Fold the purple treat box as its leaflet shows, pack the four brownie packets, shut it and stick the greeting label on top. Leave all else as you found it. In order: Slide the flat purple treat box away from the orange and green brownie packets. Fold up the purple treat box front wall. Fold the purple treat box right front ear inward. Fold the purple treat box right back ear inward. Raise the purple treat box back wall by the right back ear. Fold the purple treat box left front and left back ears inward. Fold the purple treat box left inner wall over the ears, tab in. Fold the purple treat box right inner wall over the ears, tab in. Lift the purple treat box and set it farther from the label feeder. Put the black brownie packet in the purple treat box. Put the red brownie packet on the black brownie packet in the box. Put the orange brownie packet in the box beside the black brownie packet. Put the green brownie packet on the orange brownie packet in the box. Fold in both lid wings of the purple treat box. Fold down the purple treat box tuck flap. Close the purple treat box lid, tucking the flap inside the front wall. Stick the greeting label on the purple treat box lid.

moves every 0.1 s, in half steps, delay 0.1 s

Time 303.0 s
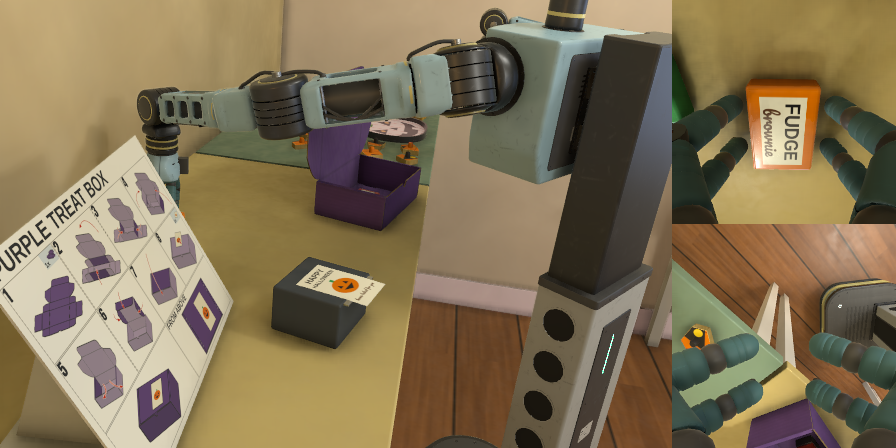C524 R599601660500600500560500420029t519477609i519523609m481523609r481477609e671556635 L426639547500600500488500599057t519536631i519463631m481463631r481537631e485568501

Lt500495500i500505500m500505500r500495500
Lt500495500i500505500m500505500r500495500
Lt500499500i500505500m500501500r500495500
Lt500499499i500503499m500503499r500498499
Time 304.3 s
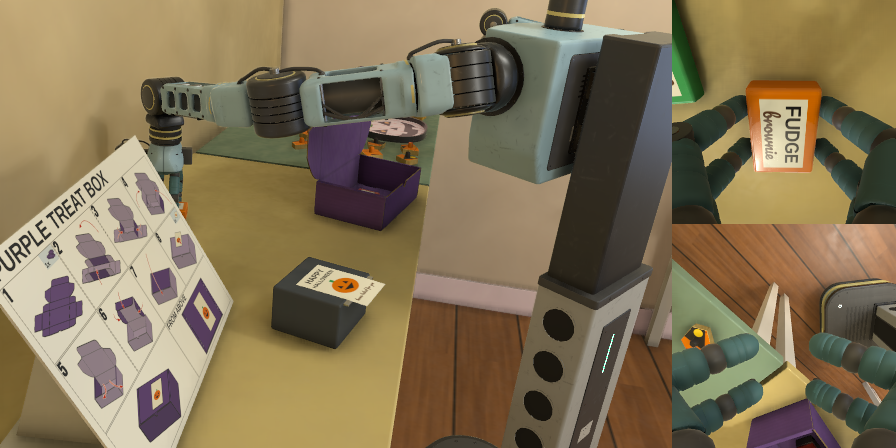C524 R599601660500600500560500420029t519477609i519523609m481523609r481477609e671556635 L429633547499600500486500599044t519530630i519469631m481469631r481530631e484565495

L676462471500464497500
L686470471500462497500
L688470472500462497500
L686472474500462497500
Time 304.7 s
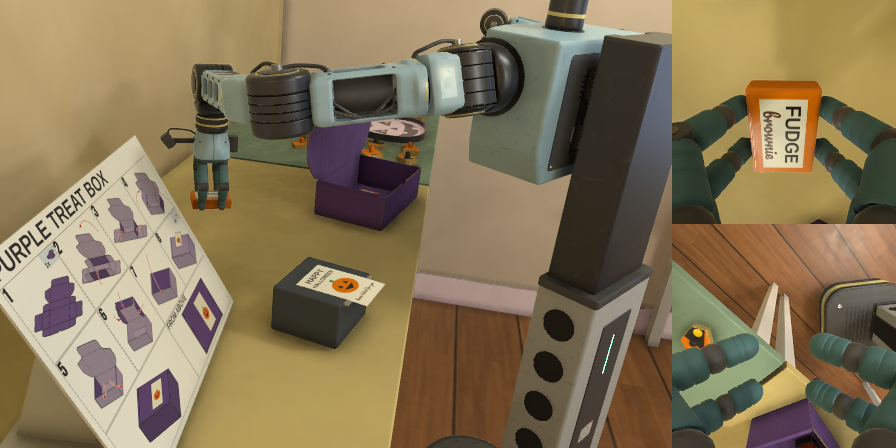C524 R599601660500600500560500420029t519477609i519523609m481523609r481477609e671556635 L453625544498600500469499595044t519530630i519469631m481469631r481530631e486561475

L686470474501462496500
L685470472499462494500
L685470472499462494500
L675472495498462496500
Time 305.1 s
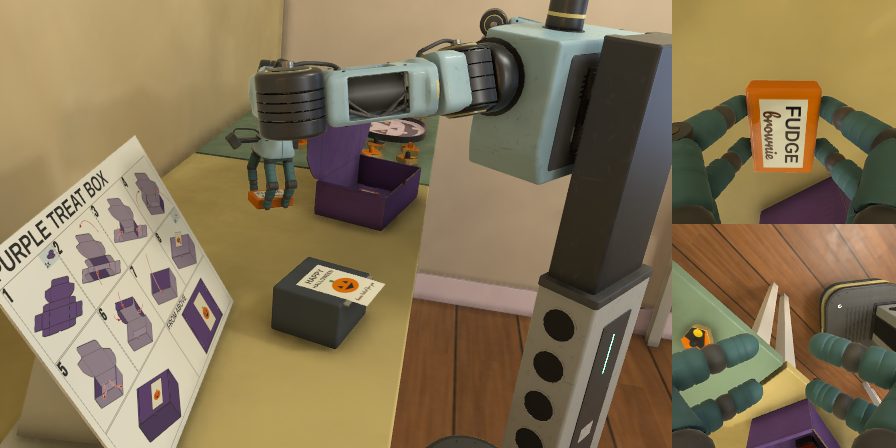C524 R599601660500600500560500420029t519477609i519523609m481523609r481477609e671556635 L482620540498600501450498587044t519530630i519469631m481469631r481530631e491557463

L658474538500462497500
L633478587500462497500e455538628
L606484630500464497500e451540672
L588490653500466497500
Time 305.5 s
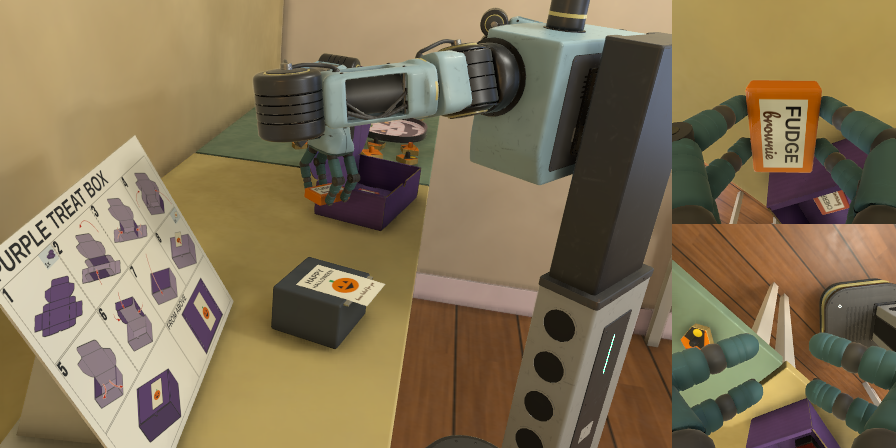C524 R599601660500600500560500420029t519477609i519523609m481523609r481477609e671556635 L508616543499600500433499574044t519530630i519469631m481469631r481530631e488560469

L579494664500470497500
L580496667501470498500
L578498669503470500500
L577498668503470500500
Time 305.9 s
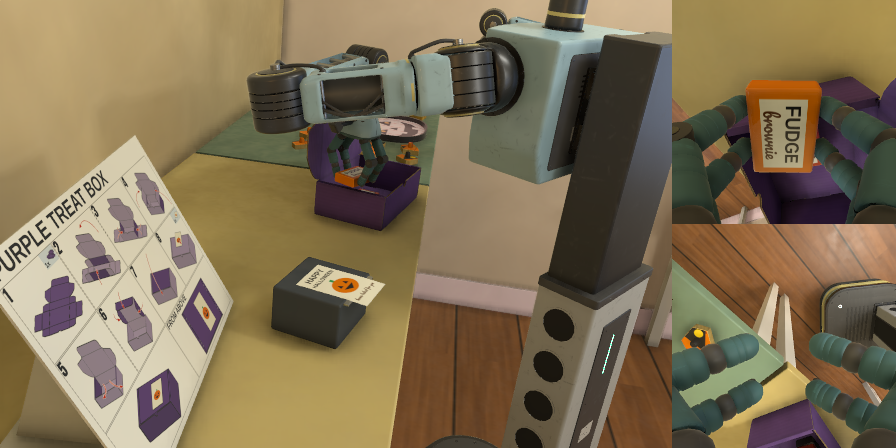C524 R599601660500600500560500420029t519477609i519523609m481523609r481477609e671556635 L521615568500600499421501561044t519530630i519469631m481469631r481530631e485565501

L576500669503470500500
L566520649503474500500
L549556615503480500500
L530590572504486501500
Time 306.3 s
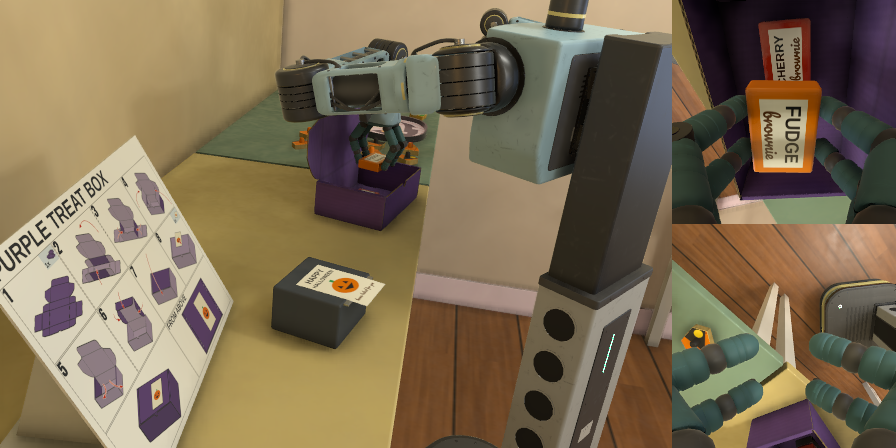C524 R599601660500600500560500420029t519477609i519523609m481523609r481477609e671556635 L532616595500600499412501548044t519530630i519469631m481469631r481530631e494567529

L510612536
L500608513
L496590502503500500500
L498562499
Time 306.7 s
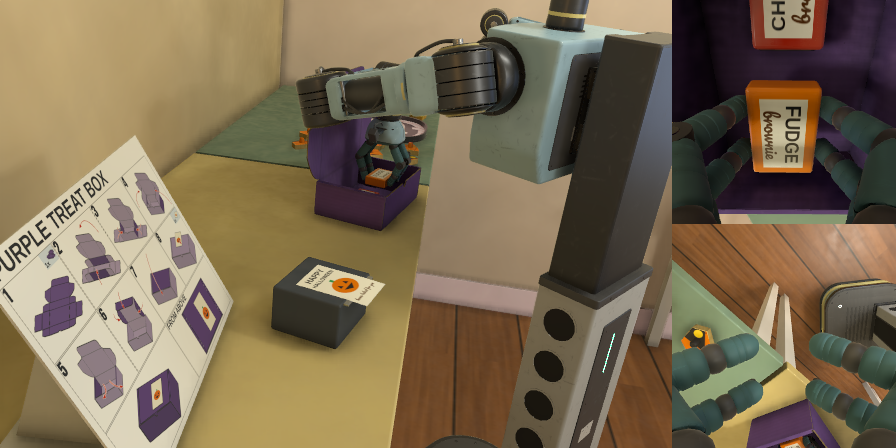C524 R599601660500600500560500420029t519477609i519523609m481523609r481477609e671556635 L536631604500600499409500542044t519530630i519469631m481469631r481530631e501573536

hold
L500514497
hold
hold
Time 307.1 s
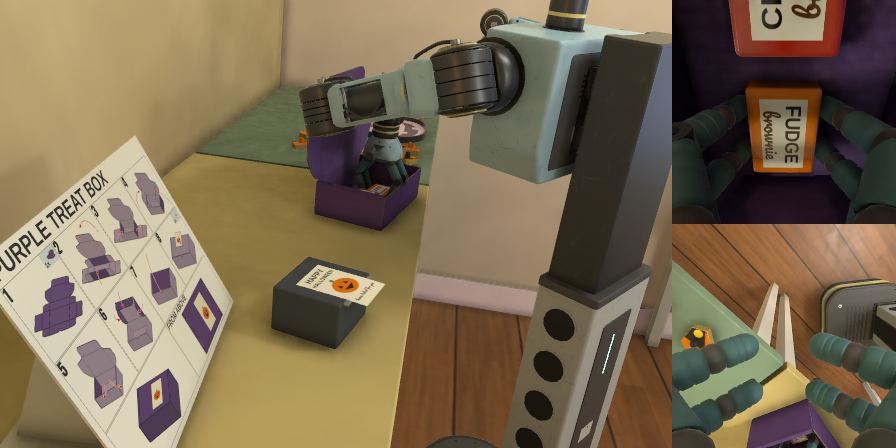C524 R599601660500600500560500420029t519477609i519523609m481523609r481477609e671556635 L536639604500600500410500543044t519530630i519469631m481469631r481530631e503576536

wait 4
L498500496
hold
hold
L500498497
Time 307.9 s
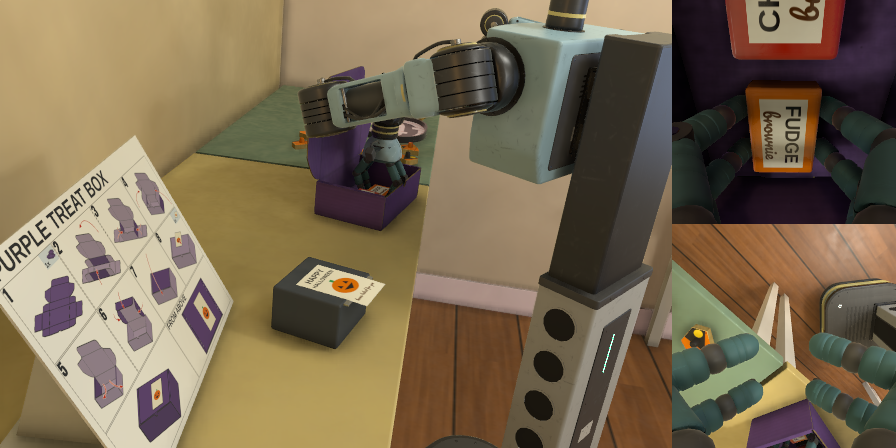C524 R599601660500600500560500420029t519477609i519523609m481523609r481477609e671556635 L536639604500600500410500543044t519530630i519469631m481469631r481530631e502576535

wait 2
Lt500496500i500507499m500507499r500493499
L500496497t500499500i500499500m500499500r500500501
Lt500502500i500498500m500498500r500502500
L501488496t500504500i500496500m500496500r500504500
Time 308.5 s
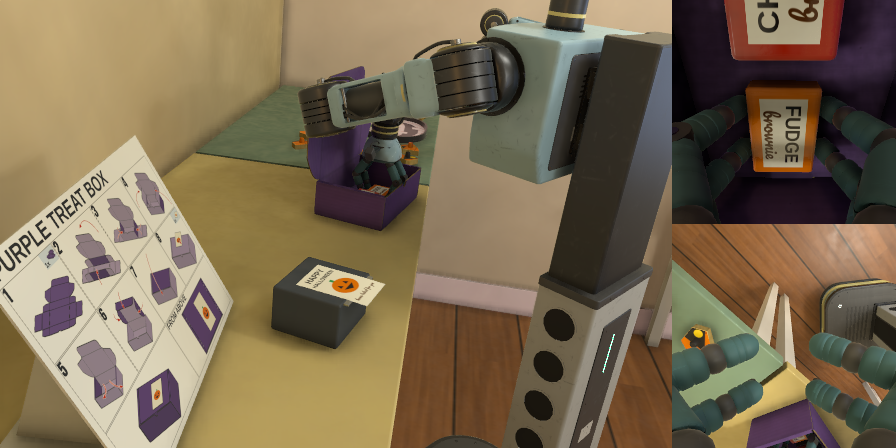C524 R599601660500600500560500420029t519477609i519523609m481523609r481477609e671556635 L536639604500600500410500543047t519531631i519468631m481468631r481531631e502576535

L504454495t500511500i500490500m500490500r500511499
L507414491t500518500i500483500m500483500r500518500
L505382474500504500500t500514500i500486500m500486500r500515500
L500374449500508500500
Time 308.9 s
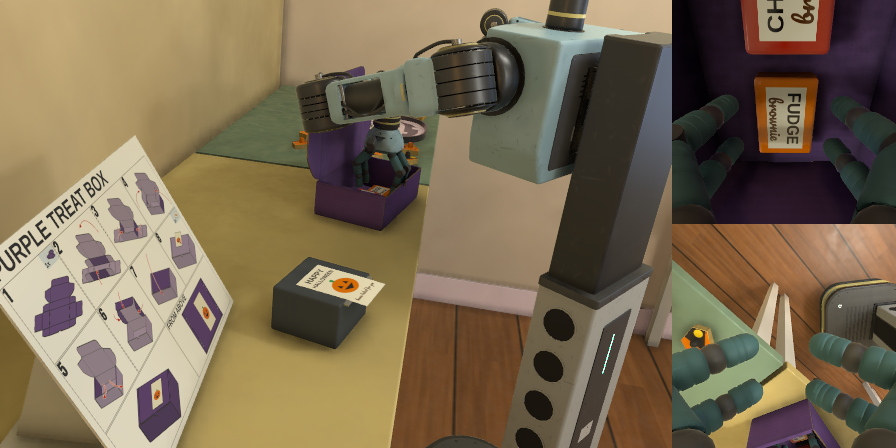C524 R599601660500600500560500420029t519477609i519523609m481523609r481477609e671556635 L536631604500600500410500543072t519545631i519456631m481456631r481543631e501574535

L477402410500514500500
L454442374500520500500
L435474350497526500500
L430490337497528500500
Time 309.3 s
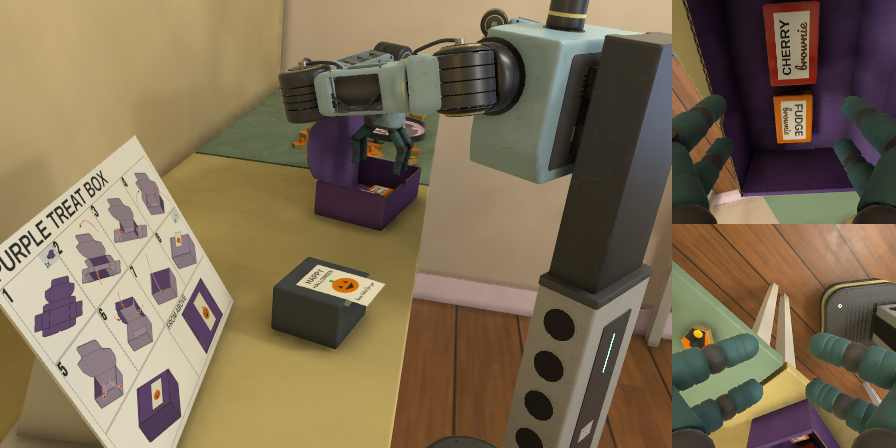C524 R599601660500600500560500420029t519477609i519523609m481523609r481477609e671556635 L532616590500600502413499550082t519549631i519451631m481451631r481549631e494568527

L429494335497528500500
L429496335497528500500
L430500333497528500500
L428502333497530500500
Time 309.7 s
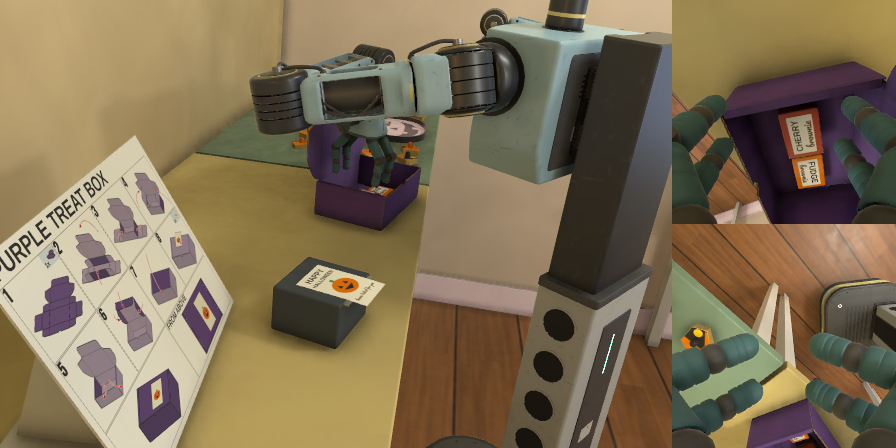C524 R599601660500600500560500420029t519477609i519523609m481523609r481477609e671556635 L521615565500600502422499562082t519549631i519451631m481451631r481549631e485566501

L417506343497530500500
L403508358497530500500
L377510391497530500500
L354512423497528500500
